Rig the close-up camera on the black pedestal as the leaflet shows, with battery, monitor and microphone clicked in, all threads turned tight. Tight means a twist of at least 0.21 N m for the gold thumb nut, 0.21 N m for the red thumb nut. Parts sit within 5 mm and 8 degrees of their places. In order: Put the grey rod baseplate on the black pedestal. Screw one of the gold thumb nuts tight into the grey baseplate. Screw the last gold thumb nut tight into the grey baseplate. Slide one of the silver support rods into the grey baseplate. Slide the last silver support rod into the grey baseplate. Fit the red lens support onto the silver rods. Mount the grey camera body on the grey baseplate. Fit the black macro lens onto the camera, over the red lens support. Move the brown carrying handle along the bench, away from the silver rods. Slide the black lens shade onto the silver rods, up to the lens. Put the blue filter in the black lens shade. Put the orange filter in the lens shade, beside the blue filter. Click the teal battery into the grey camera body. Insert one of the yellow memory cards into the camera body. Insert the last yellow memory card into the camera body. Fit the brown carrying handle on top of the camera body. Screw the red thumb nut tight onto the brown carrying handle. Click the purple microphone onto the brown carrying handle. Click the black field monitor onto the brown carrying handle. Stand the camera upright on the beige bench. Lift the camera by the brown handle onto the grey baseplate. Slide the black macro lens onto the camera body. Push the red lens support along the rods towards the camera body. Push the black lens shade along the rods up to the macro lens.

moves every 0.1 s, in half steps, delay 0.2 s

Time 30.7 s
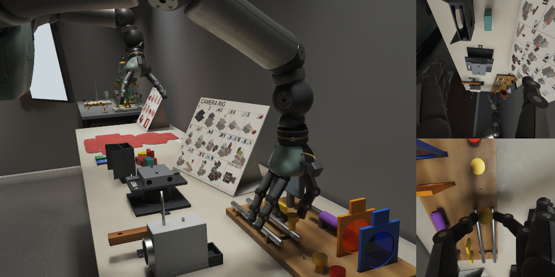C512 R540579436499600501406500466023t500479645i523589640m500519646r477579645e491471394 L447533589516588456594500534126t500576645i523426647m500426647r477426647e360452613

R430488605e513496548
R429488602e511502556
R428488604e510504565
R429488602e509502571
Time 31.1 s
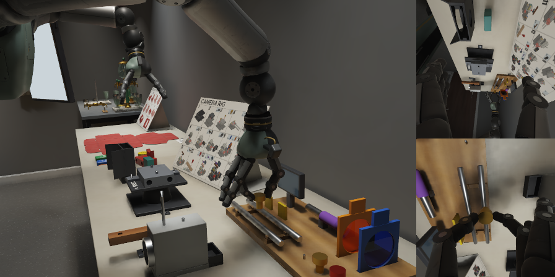C512 R525577459499600500406499466023t500479645i523589640m500519646r477579645e493469404 L447533590516588456594500534126t500576645i523426647m500426647r477426647e360452613

R428488604e506500579
R429488602
R429488602
R430488600
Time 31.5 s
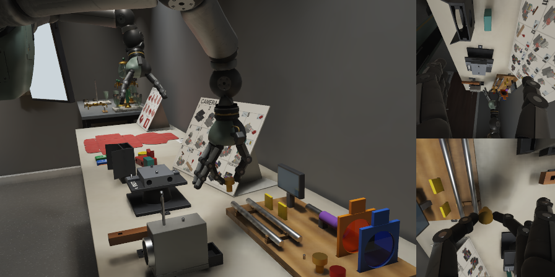C512 R510574482499600500406499466023t500479645i523589640m500519646r477579645e494469420 L447533590516588456594500534126t500576645i523426647m500426647r477426647e360452613

R431488603
R430488600
R430488600e473484603
R431488599e461478607
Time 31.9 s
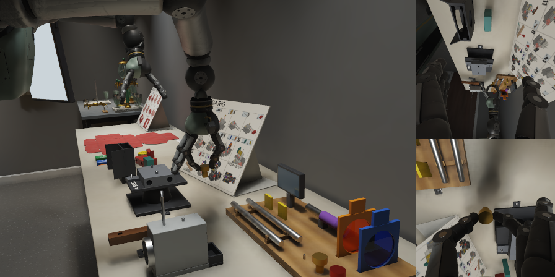C512 R494572506499600500406499466023t500479645i523589640m500519646r477579645e491471441 L447533590516588456594500534126t500576645i523426647m500426647r477426647e360452613

R433488595
R440492583
R454496565
R469502544
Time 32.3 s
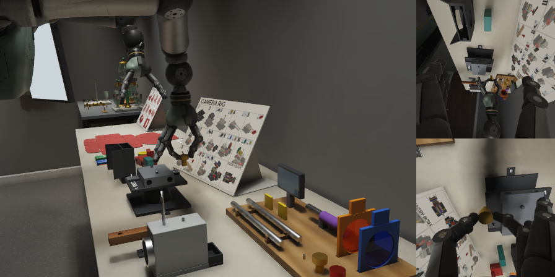C512 R479570528499600500406499466023t500479645i523589640m500519646r477579645e482469462 L447533590516588456594500534126t500576645i523426647m500426647r477426647e360452613

R480506525
R490508508501500498500
R497508501
R499506497
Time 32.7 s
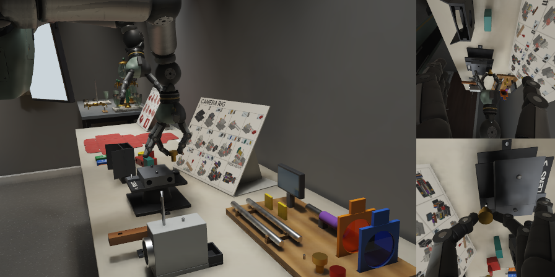C512 R473571537499600500406499466023t500479645i523589640m500519646r477579645e478471469 L447533590516588456594500534126t500576645i523426647m500426647r477426647e360452613

hold
R498500496
hold
hold
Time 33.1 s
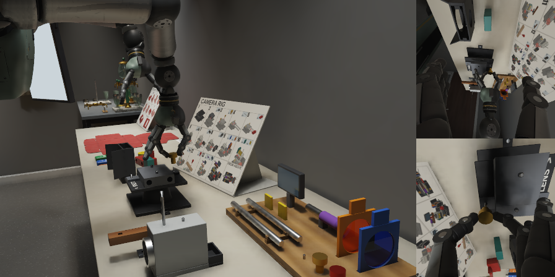C512 R473572537500600500406500466023t500479645i523589640m500519646r477579645e478472469 L447533590516588456594500534126t500576645i523426647m500426647r477426647e360452613

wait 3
R500498496
hold
hold
R498498496
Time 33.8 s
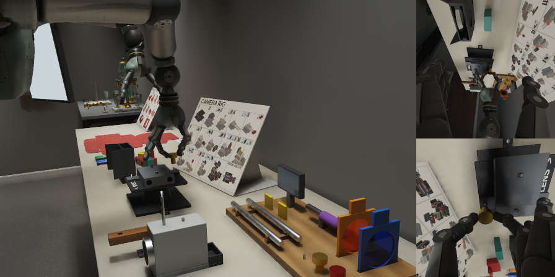C512 R474572537500600500406500466023t500479645i523589640m500519646r477579645e478472469 L447533590516588456594500534126t500576645i523426647m500426647r477426647e360452613

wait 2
R498498496
R499500495499500502500
R499504495
R499508495
R498508496
R498508496
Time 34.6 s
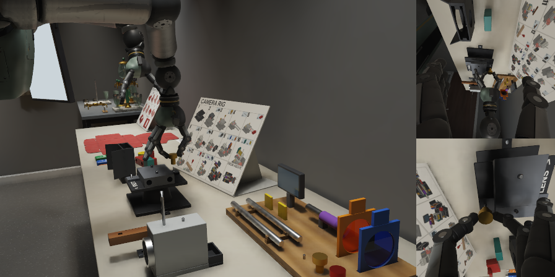C512 R473574536499600499406499466023t500479645i523589640m500519646r477579645e478472469 L447533590516588456594500534126t500576645i523426647m500426647r477426647e360452613

R499506497
R499504497
R498502496
R498502496
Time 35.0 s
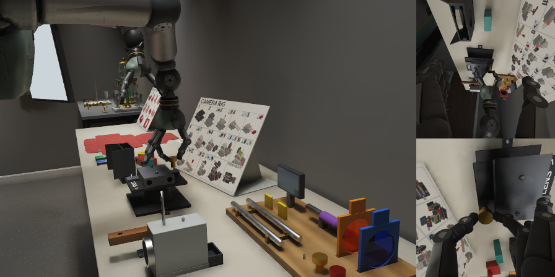C512 R474575536499600500406499466023t500479645i523589640m500519646r477579645e478473469 L447533590516588456594500534126t500576645i523426647m500426647r477426647e360452613

R498506496
R498508496
R498508496
R499506497
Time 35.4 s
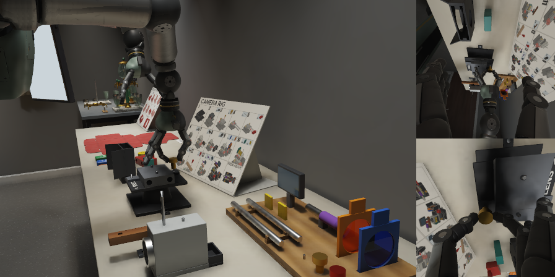C512 R473577536499600500406499466023t500479645i523589640m500519646r477579645e477474469 L447533590516588456594500534126t500576645i523426647m500426647r477426647e360452613

hold
R498498496
hold
hold
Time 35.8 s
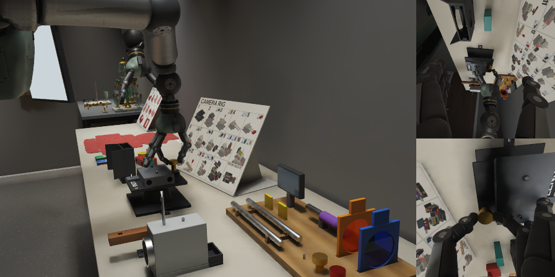C512 R474578536499600500406499466023t500479645i523589640m500519646r477579645e477475469 L447533590516588456594500534126t500576645i523426647m500426647r477426647e360452613

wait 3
R498498499
R498498499500508500500
R498498499500544500500t500512496m500483493r500499500
R499498497500580500500
R499498497500596500500e499510502
R499498497498600499500e494498506
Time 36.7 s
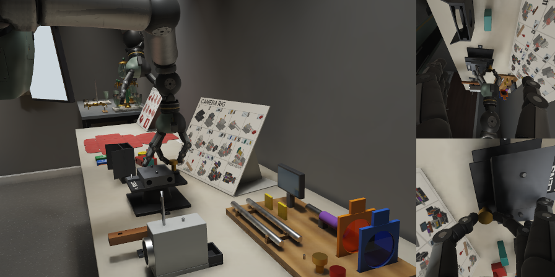C512 R474577536499600499401499488023t500479645i523589640m500519646r477578645e478478469 L447533590516588456594500534126t500576645i523426647m500426647r477426647e360452613

R499498497498598499500e495500509
R499498497500600500500e498498503
R499498497500598500500e498502503
R499498497498598499500e494504506
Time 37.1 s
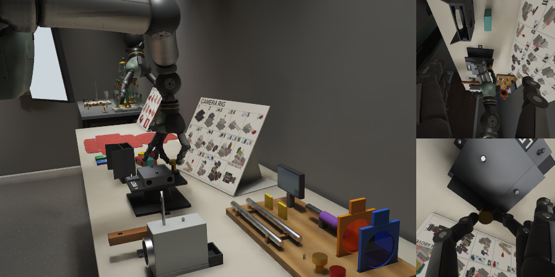C512 R473578536498600499419499559022t500479645i523589640m500519646r477578645e477477469 L447533590516588456594500534126t500576645i523426647m500426647r477426647e360452613

R499498497498600499500e494500506
R500500496499600497500e497502505
R500498496501600498500e501500503
R500498496500602500500e499502502
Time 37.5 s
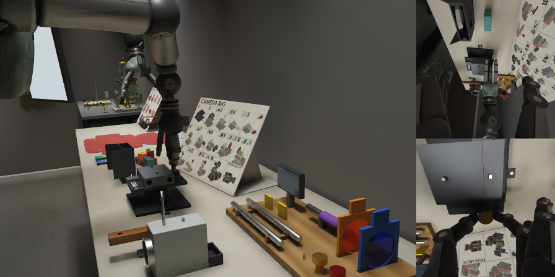C512 R473578537498600499481501598023t500479645i523589640m500519646r477578645e477478469 L447533590516588456594500534126t500576645i523426647m500426647r477426647e360451613

R500500496500600500500e498502508
R499498495498600499500
R499498495498598499500
R500500493500592500500
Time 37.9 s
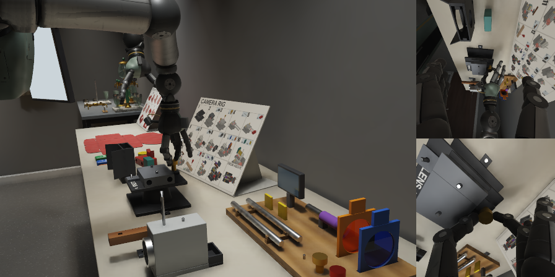C512 R473578537499600500555501584023t500479645i523589640m500519646r477578645e477478469 L447533590516588456594500534126t500576645i523426647m500426647r477426647e360452613

R500500493500560500500
hold
hold
hold
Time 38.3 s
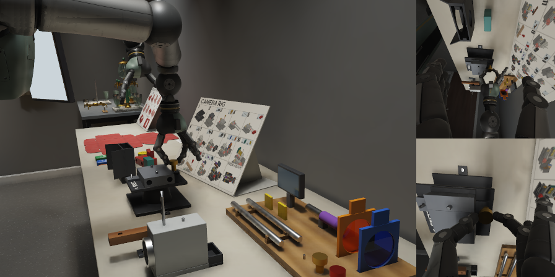C512 R474578537498600500590501544023t500479645i523589640m500519646r477578645e478483468 L447533590516588456594500534126t500576645i523426647m500426647r477426647e360452613

R498498496500500500500
hold
hold
hold
